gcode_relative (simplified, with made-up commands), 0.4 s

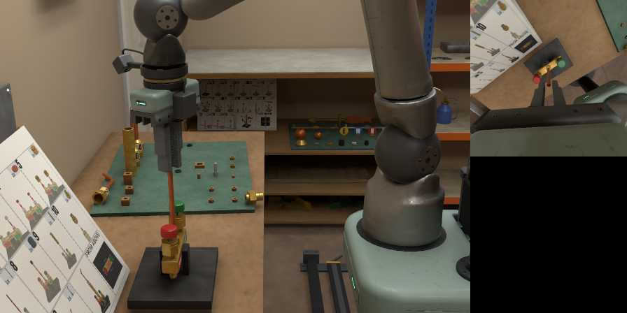R 443 181 215, 0 0 -100, -48 -87 0, 15. Base. Camera 291 1065 549, 5 -94 -35, -100 -5 -2

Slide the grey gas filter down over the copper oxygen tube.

G91 G1 X6.4 Y-66.5 Z30.4 A-0.5 B-2.1 C0.7 S14.6
